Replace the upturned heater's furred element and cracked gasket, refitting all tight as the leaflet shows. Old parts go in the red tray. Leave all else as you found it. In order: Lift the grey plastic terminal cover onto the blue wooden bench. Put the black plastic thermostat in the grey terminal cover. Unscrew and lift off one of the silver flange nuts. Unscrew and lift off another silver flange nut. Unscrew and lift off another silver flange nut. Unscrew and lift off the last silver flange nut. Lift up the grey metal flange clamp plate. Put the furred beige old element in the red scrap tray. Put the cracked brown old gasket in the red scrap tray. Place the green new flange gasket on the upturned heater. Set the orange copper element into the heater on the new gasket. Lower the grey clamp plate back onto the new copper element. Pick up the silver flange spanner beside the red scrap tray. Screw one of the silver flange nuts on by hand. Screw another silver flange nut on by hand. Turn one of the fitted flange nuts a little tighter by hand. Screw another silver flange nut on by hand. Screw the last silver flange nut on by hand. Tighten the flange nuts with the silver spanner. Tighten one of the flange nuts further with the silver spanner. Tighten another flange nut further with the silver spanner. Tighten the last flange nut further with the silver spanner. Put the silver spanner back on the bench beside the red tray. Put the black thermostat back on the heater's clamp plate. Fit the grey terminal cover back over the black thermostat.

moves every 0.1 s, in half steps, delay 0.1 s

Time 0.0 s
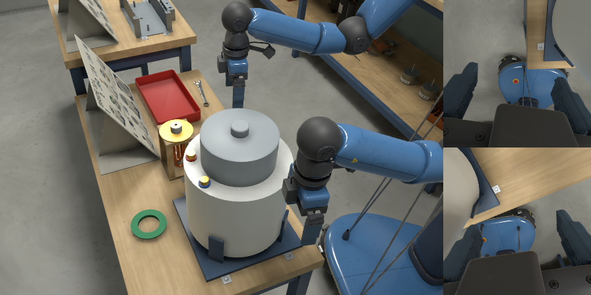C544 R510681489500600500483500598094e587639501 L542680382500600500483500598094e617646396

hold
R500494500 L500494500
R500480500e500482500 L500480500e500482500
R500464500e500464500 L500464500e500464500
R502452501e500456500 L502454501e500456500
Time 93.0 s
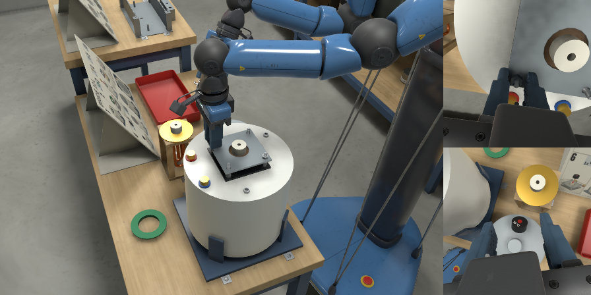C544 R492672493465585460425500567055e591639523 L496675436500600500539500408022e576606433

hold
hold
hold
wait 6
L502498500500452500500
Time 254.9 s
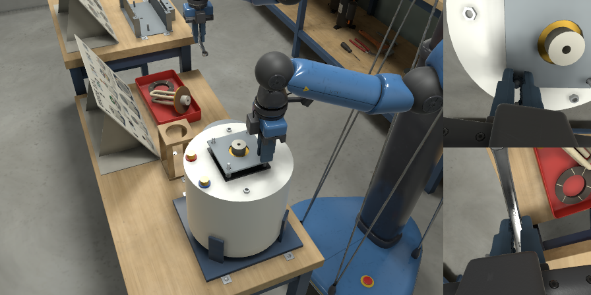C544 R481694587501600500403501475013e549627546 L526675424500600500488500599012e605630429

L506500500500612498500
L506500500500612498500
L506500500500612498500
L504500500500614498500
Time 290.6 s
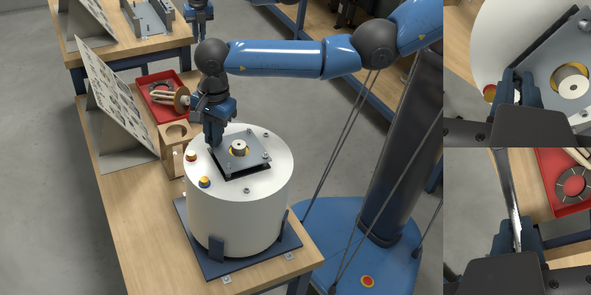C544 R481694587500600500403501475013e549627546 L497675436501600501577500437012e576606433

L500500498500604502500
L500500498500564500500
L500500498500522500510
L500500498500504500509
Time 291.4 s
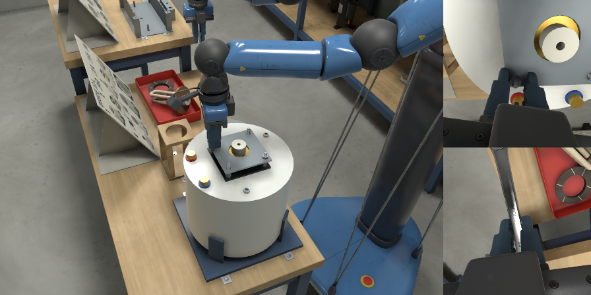C544 R481694587500600500403501475013e549627546 L497675436501600500516500401021e576607433

L502500500500408500500
L500500500500392500500
L500500500500388500500
L500498500500386500500
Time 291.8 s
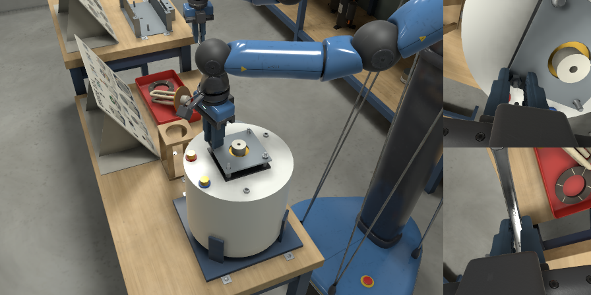C544 R481694587500600500403501475013e549627546 L497675436500600500568500426021e576607433

L502500500500388498500
L502500500500388498500
L500498500498386500500
L500500500498386500500
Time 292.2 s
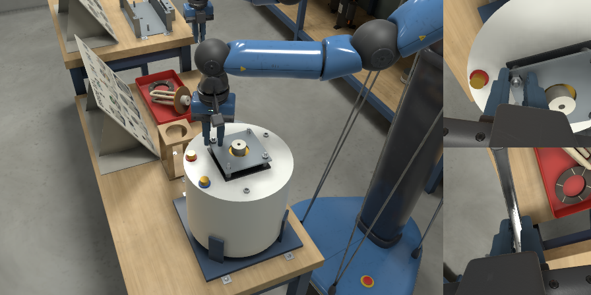C544 R481694587500600500403501475013e549627546 L497675436500600500600500504021e576607433

L502500500500388500500
L502498500500388500500
L500498500500388500500
L500500500500388500500
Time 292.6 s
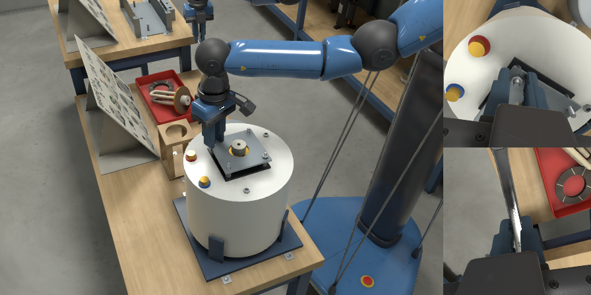C544 R481694587500600500403501475013e549627546 L497675436500600500561500579021e576607433

L500500500500386500500
L500500500500386500500
L500498500500388500500
L500498500500388500500
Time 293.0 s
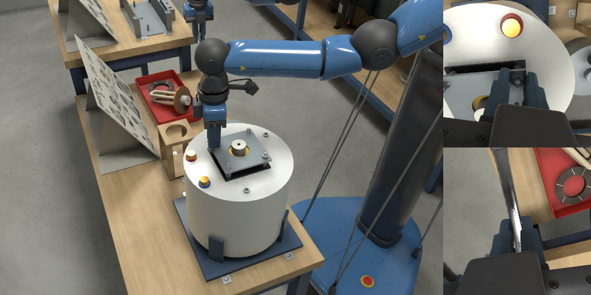C544 R481694587500600500403501475013e549627546 L497675436500600500478500598021e576607433

L500500500500388500500
L502500500500386500500
L500498500500388500500
L500500500500388500500
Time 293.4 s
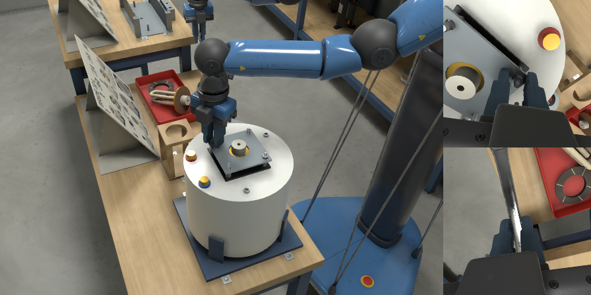C544 R481694587500600500403501475013e549627546 L497675436500600500411500546021e576607433

L500500500500386500500
L502500500500388500500
L502498498500396500479
L500498498500434500500
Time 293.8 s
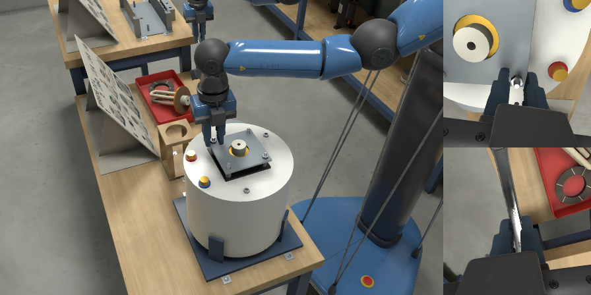C544 R481694587500600500403501475013e549627546 L497675436500600500407501462021e576607433

L500500500500476500500
hold
hold
hold
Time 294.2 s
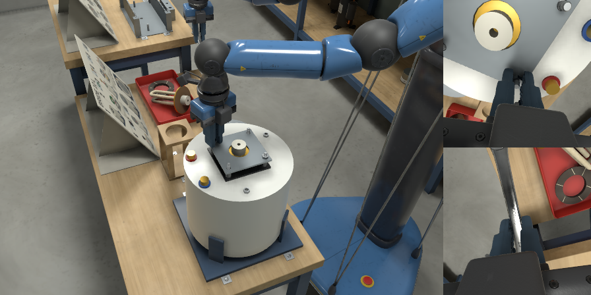C544 R481694587500600500403501475013e549627546 L497675436500600501423501437012e576607433

hold
L500500500500546500500
L500500500500592500500
L500500500500604502500
L502500500500606502500
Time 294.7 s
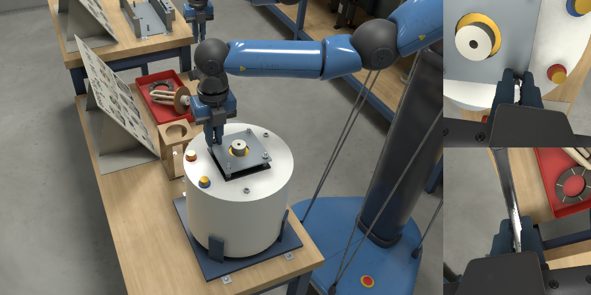C544 R481694587500600500403501475013e549627546 L497675436500600500403501476012e576606433

L502500500500606500500
L502500500500606500500
L502500500500606500500
L502500500500606500500
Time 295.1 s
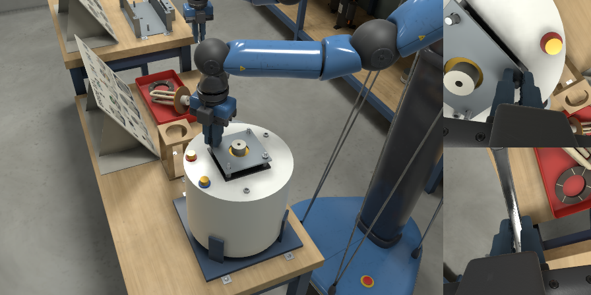C544 R481694587501600500403501475013e549627546 L496675436500600500417500555012e576607433

L504500500500606500500
L504500500500606500500
L504500500500606500500
L504500500500606500500
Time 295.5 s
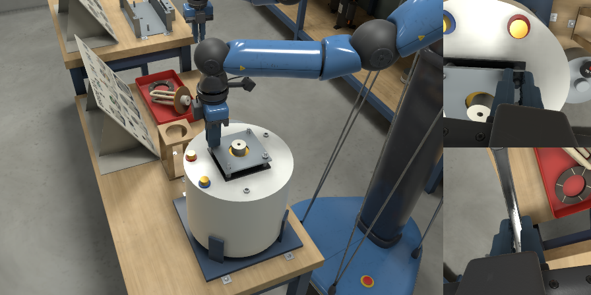C544 R481694587501600500403501475013e549627546 L496675436500600500483500599012e576607433

L504500498500606500500
L504500498500606500500
L504500498500606500500
L504500498500598498500
